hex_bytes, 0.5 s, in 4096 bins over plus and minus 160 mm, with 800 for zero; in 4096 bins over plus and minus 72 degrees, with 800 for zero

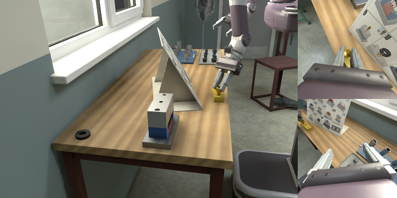R 401 271 1502, -81 44 -39, -54 -30 79, 94. L 267 408 984, -47 76 -44, -68 0 73, 23. Base. Camera 471, -2 41 91, 100 6 0

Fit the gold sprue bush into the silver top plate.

8008008008008008000008C2801716800800800FFB800800800
